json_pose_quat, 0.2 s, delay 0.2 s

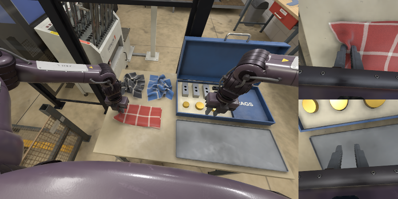R 435 -247 132, 0 0 -100, -6 -100 0, 26. L 458 214 14, 0 -3 -100, -6 -100 3, 10. Base. Head 7 56. Camera 126 8 647, 56 7 -83, 12 -99 0
{"right": {"position": [0.435, -0.247, 0.132], "rotation": [0.001, -1.000, 0.029, 0.000], "gripper": 0.026}, "left": {"position": [0.458, 0.214, 0.014], "rotation": [0.016, 0.999, -0.029, 0.002], "gripper": 0.010}, "base": [0.000, 0.000, 0.000], "head": [0.121, 0.969]}

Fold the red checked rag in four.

{"left": {"position": [0.457, 0.209, 0.011], "rotation": [0.016, 0.999, -0.030, 0.001], "gripper": 0.005}, "base": [0.000, 0.000, 0.001]}
